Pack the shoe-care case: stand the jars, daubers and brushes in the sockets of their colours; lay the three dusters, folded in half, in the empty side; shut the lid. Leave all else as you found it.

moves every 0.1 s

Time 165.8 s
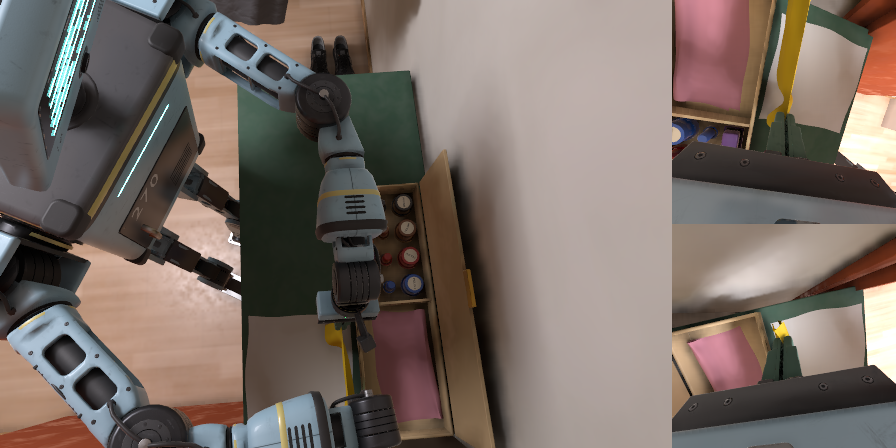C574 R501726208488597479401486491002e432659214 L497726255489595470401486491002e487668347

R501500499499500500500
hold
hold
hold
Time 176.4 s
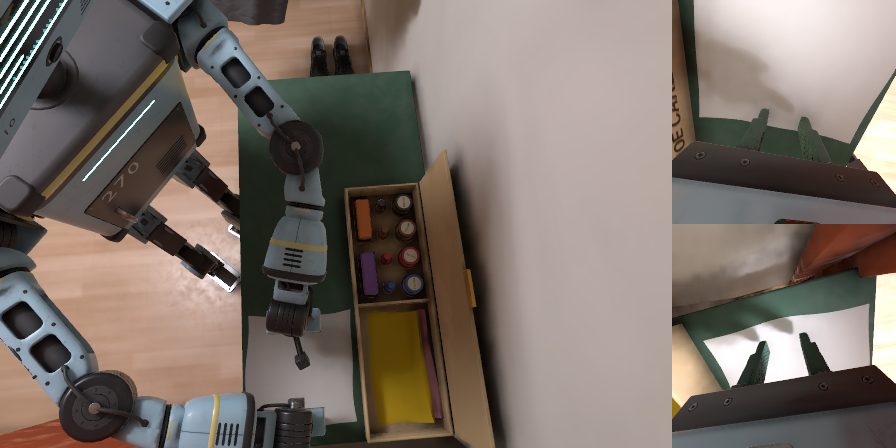C574 R475758208500600495400500493043e402677224 L472758256500600495400500494042e476679333

R500515499 L500514499
R500510499 L500510500
R500507500 L500507500
R500505500 L499505500
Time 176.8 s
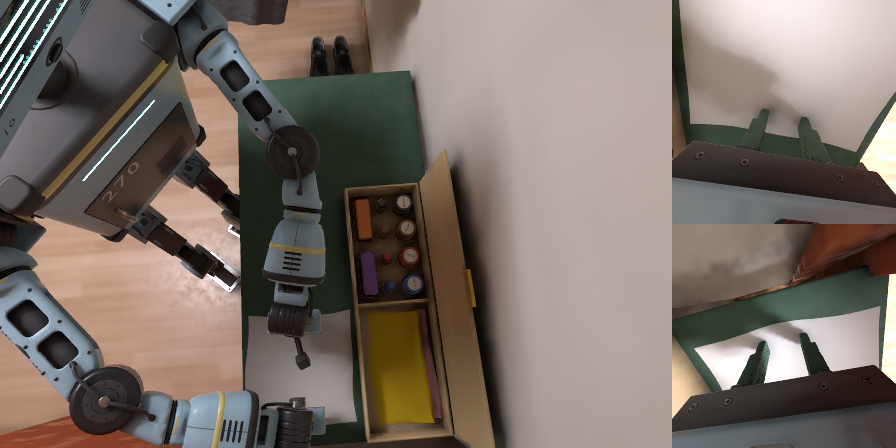C574 R475762208500600495400500494043e404680226 L472761256500600495400500494042e474682332

R500504500 L500504500
R500503500500500500497 L500504500
hold
hold
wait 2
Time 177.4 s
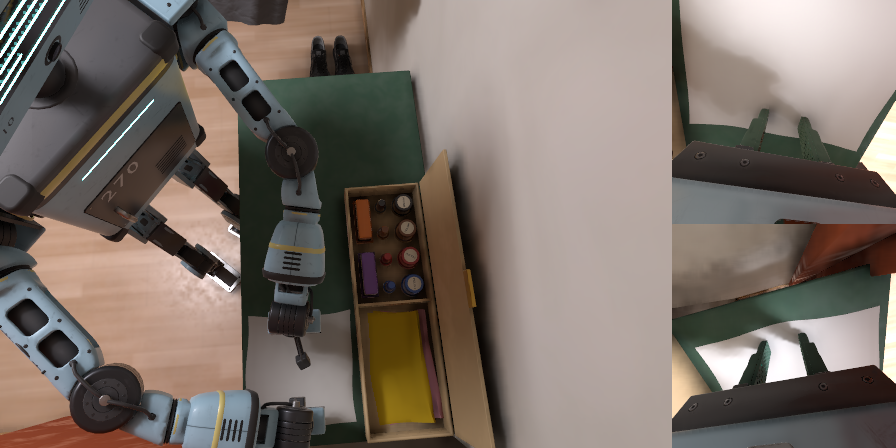C574 R475762208501600495400500494040e404680227 L472761256500600495400500494042e473683332

R499503500500500501490 L500504500500500500490
R499503500500500501490 L500504500500500500490
R499503500500500500490 L500504500500500500490
R499503500500500500490 L500504500500500499490
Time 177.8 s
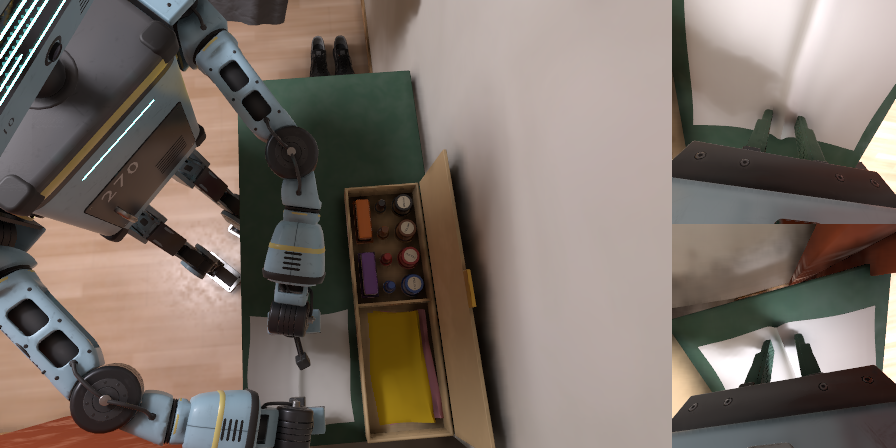C574 R475762208501600495400500494028e404680227 L472761256500600495400499494032e473683332

R500503500500500501490 L500504500500500500490
R500503499500500501490 L501504500500500500490
R500503500500500500491 L501504501500500500490
R499503499500500500495 L501504501500500500494
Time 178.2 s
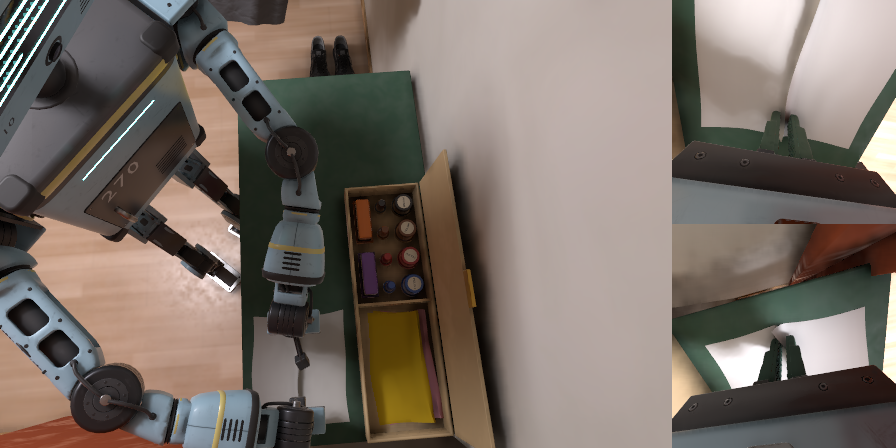C574 R475762208501600495400500494008e404680227 L472761256500600495400500495012e473683332

L501504501500500500494
hold
R500503500500500501495 L502504500500499500495
Le499498498
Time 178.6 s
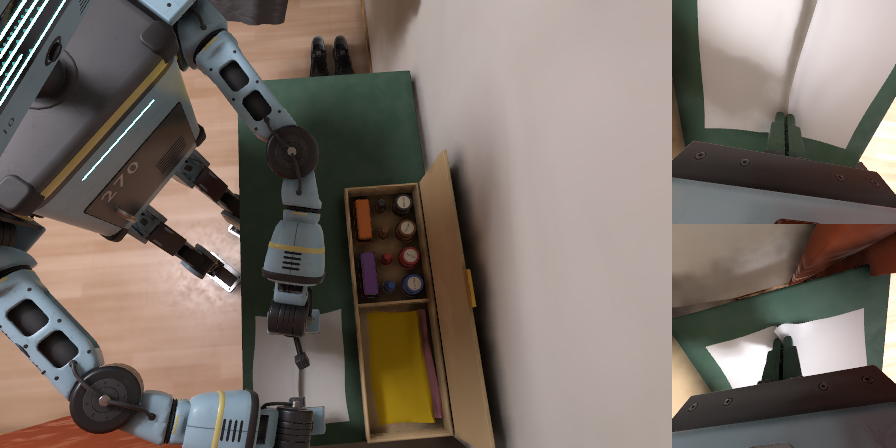C574 R475762208500600495400500494002e404680227 L472761256500600494400499494002e473683332

hold
hold
hold
hold
R500501499 L501502501
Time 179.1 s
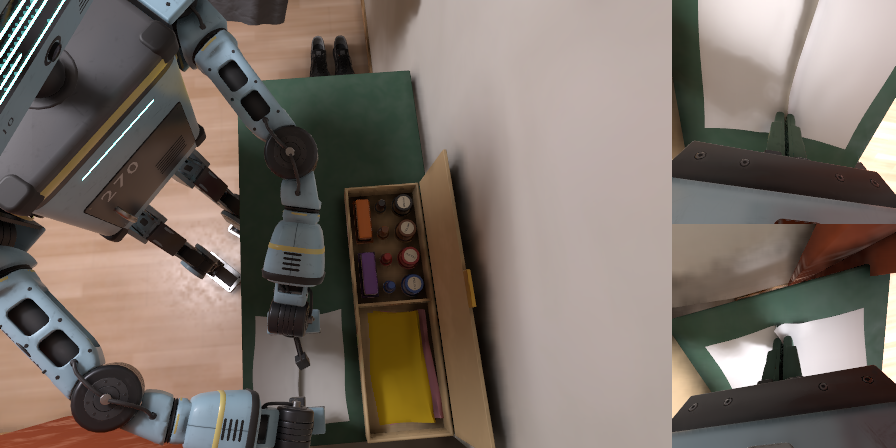C574 R475762208500600495400500494002e404680227 L472761256500600495400499494002e473682331

R500498499 L502499501
R500492500500501500500 L502494501500501499500
R500486500 L501487500
R500481500 L500482500
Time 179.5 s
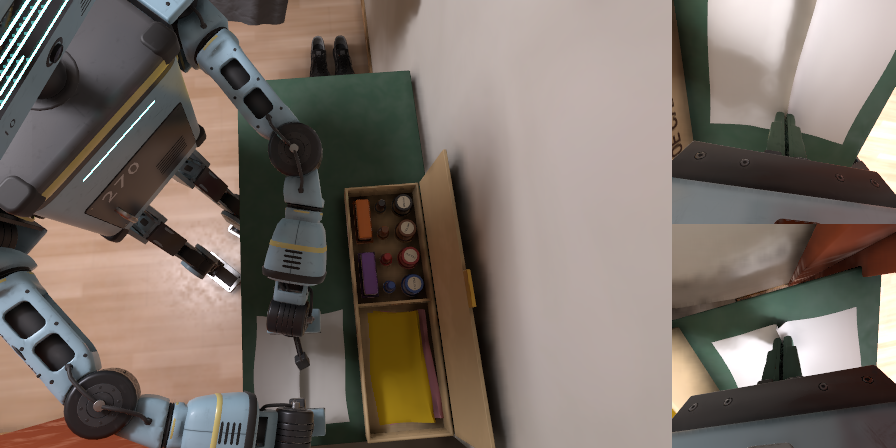C574 R475757208500600495400500494002e403678225 L473757256501600494400501495002e475680332

R499480500499501500500 L500481501
R499479500 L501480502
R500478501499501500500 L501479502500501501500
R499477502498501501500 L501477502
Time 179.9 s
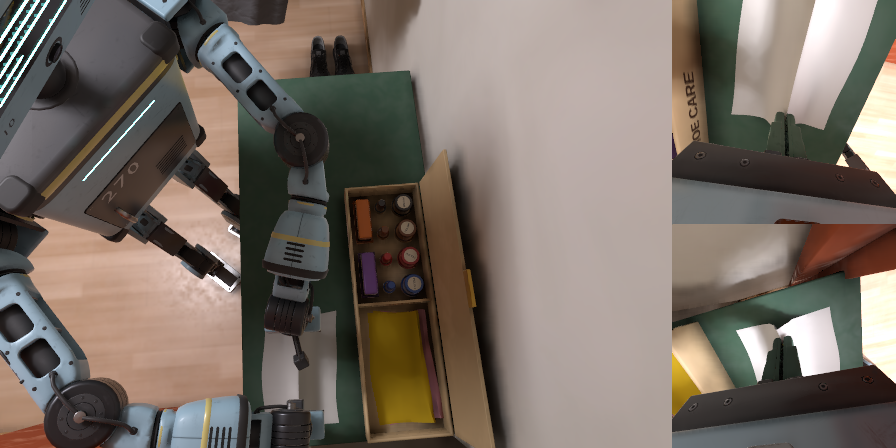C574 R475748208500600493400500496002e401672222 L473748256500600494400500496002e478675334

R499475503498501501500 L501476503500501501500
R499474503498501502500 L501474504499501501500e511483508
R499474504497501502500 L500474505498501502500e512483510
R498476507497502502500 L501476507498502502500e513486513
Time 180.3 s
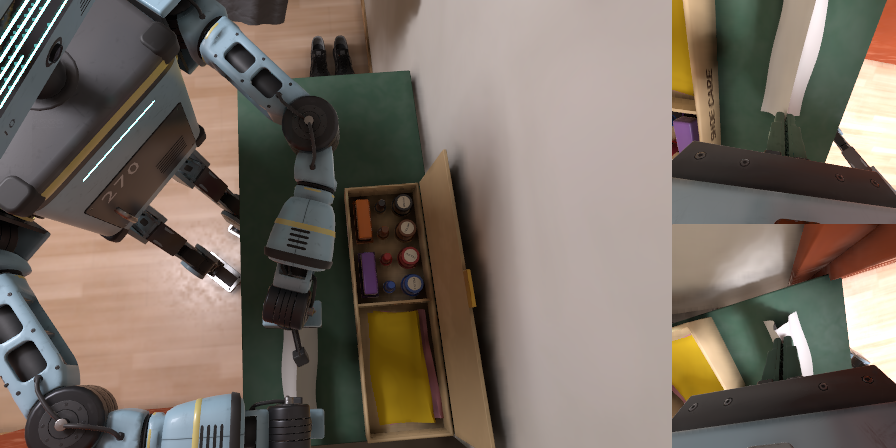C574 R474736210498599488400498498002e400665220 L473736258498600491400498497002e483668337

R497478509497502502500 L500478510498502502500e513488515
R495484514498502502500 L499483514498502502500
R494486518499503502500 L499486518498503503500
R492491522499504503500 L498491523498504503500
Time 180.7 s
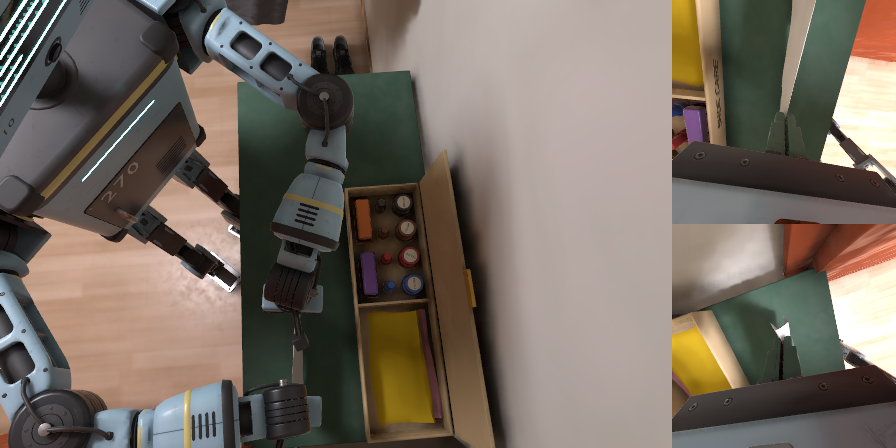C574 R472729216495599486400495502002e399660219 L473729265495599488400495502002e489664345

R491492525500504503500 L498492525498504503500
R491493526500505503500 L498493526498504503500
R491494525500505502500 L498494525498504503500
R492495523500504502500 L498495522499504502500
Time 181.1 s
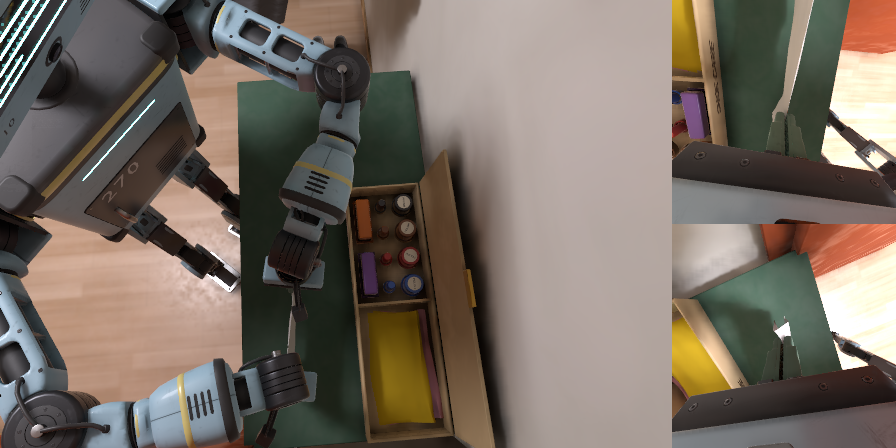C574 R468726227491599486401492508002e398658219 L472726276490598485401492508002e496663357

R493496519500503502500 L498496519499503502500
R495497513500502502500e503494502 L499497513500502502500
R497498508 L499498508500502501500e503496508
L500499504
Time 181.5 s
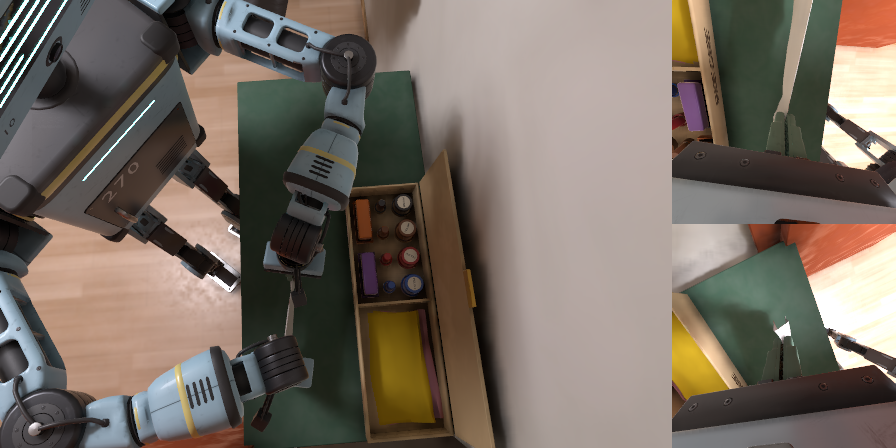C574 R466724233488598486401490511002e399656220 L471725281488598484401490511002e499662362

hold
hold
hold
R500500500
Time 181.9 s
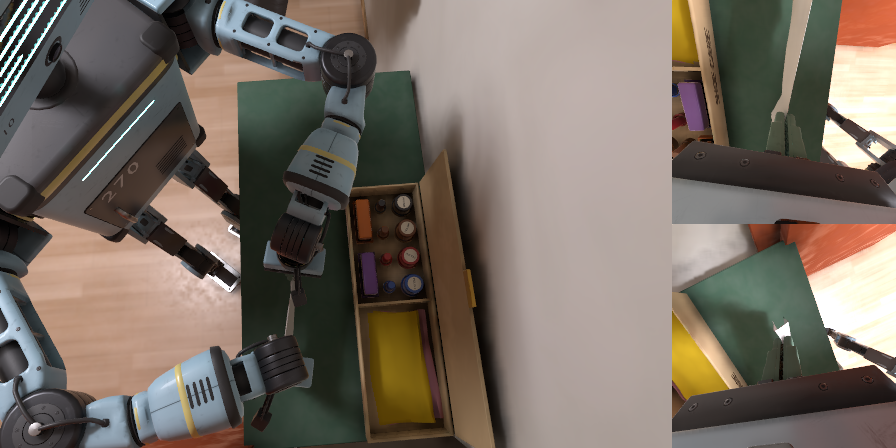C574 R466725233488598486401490511002e399656220 L472725281488598484401490511002e499662363

hold
hold
hold
hold
hold
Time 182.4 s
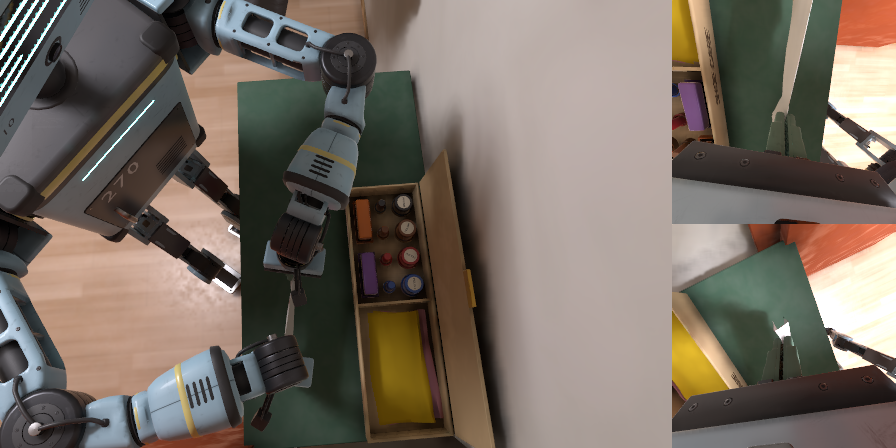C574 R466725233488598486401490511002e399656220 L472725281488598484401490511002e499662363

hold
hold
B502499506
B507496521
B513493539
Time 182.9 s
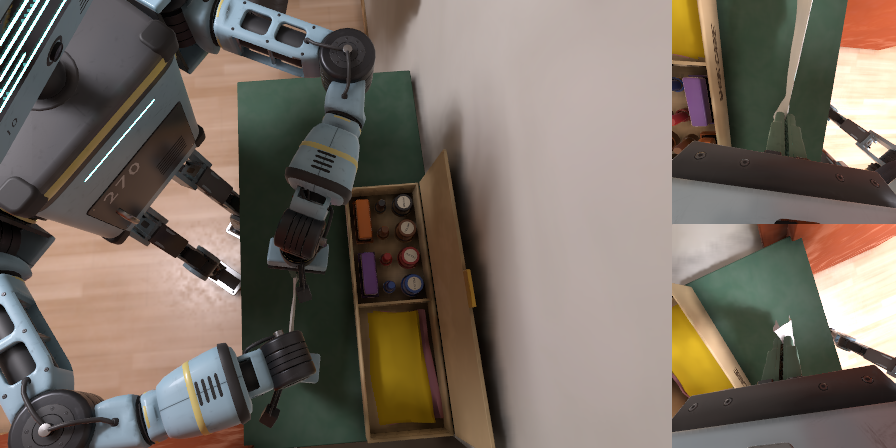C574 R471724235489598486401490507002e403656219 L475725283489598484401490507002e499662365

B518490552
L501501499500500501500 B520489558
B518490555
B514493543
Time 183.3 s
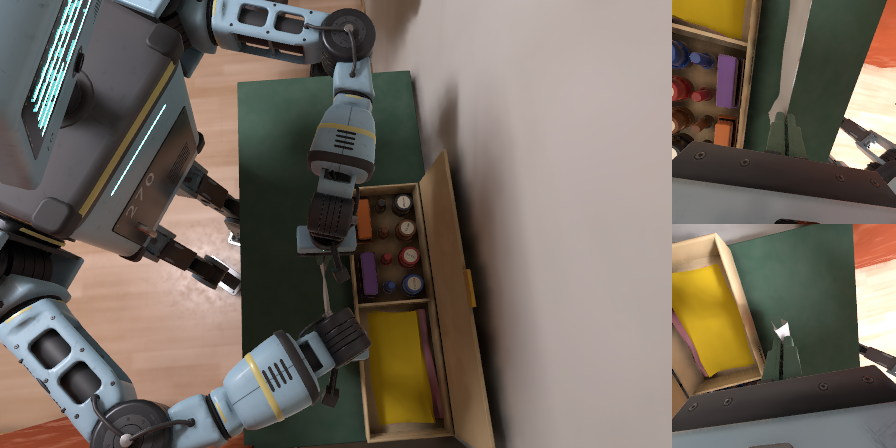C574 R493725243491598484401489490002e427656217 L488725291491598482401489491002e498662376

B508496525
hold
hold
hold
